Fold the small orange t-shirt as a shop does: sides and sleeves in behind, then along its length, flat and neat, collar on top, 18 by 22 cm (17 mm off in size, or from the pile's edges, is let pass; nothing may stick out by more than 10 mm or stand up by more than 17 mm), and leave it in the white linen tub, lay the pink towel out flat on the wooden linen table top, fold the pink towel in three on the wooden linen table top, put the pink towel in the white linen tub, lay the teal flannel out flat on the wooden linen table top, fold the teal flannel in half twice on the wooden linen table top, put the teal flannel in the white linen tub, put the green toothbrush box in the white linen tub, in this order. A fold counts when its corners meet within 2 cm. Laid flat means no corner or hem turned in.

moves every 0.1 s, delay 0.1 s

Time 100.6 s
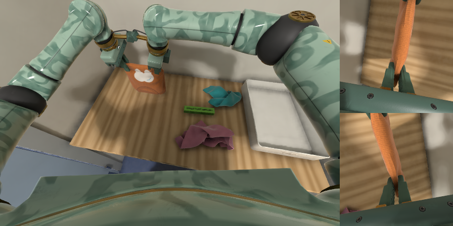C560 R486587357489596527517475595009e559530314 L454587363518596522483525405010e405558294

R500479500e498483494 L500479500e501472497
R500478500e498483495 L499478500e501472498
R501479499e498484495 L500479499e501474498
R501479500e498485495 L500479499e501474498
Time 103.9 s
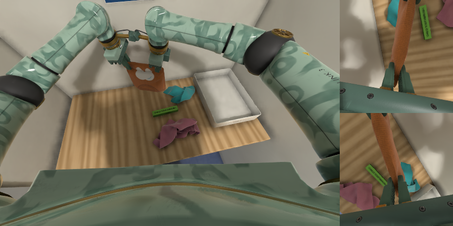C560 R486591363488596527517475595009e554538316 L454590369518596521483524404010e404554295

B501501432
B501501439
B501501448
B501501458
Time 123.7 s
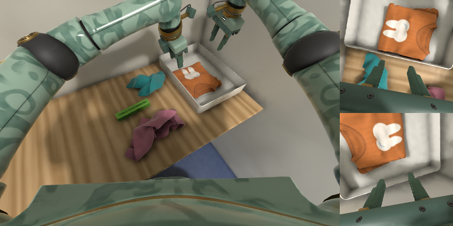C560 R552576387492598518451481585050e578536310 L508576360518595524550512414050e438536307

R514510485499500495500 L510512505499499499500
R515511483499500494500e521507493 L510514506499499498500
R516514482498499493500e520506492 L511516507498499498500
R517516483498499492495 L511517507497499498504
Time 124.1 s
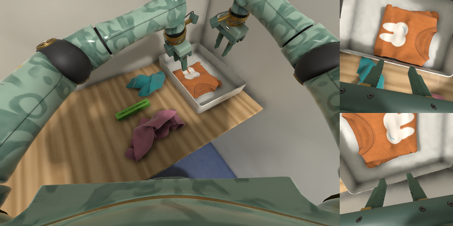C560 R558580381500599517449486585045e587540307 L513582362519596521551509414054e444538307

R517518484498499492500 L511520507497499498500
R517520486498499491496 L510522507497498498500
R515522489498500490500 L508523506497498498500
R512525494498500490500 L505524506497499498507
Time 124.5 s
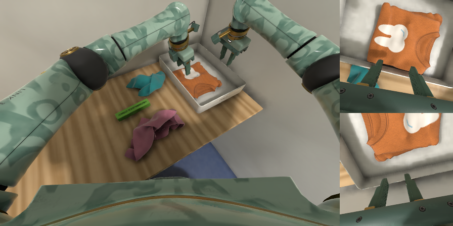C560 R566589374513598515447494584036e594543304 L517591366521596516553503415058e453542305

R509528498 L502525506499499498500
R506530501499500498500 L500526506
R504529502 L498525506
R503527502 L498522504500500500505
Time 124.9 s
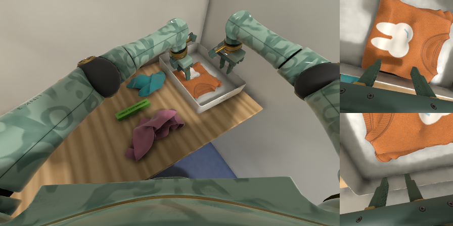C560 R569602374520597513447500585036e593549303 L518603368523596514554500416065e460546303

R502522500 L499516502
R501517500 L500512500
R500514499 L500508500
R499511499 L500506500
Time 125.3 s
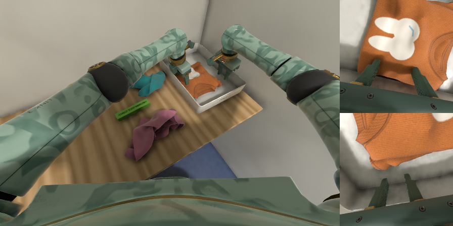C560 R570611374520597513447500585036e591553302 L518610369523596514554499416070e465548301

R500508500 L500504500
R500507500 L500503500
R500505499 L500502499
R500503499 L500502499
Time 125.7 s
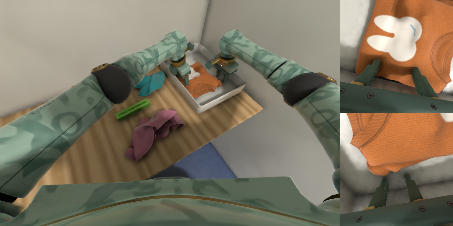C560 R570615374520597513446500584036e590555302 L518612369523596514554500416070e467548301

R500501500
hold
hold
R500499499
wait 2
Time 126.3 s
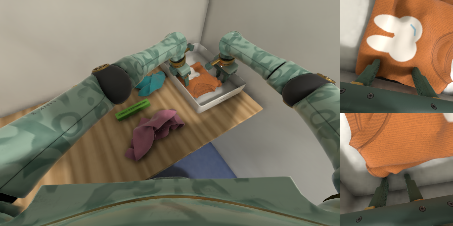C560 R570616374520597513446500584036e590556302 L518612369523596514554500416070e467549301

R499500499
R498500498 L500501499
R497499498
R496499498 L500502500
R495499498
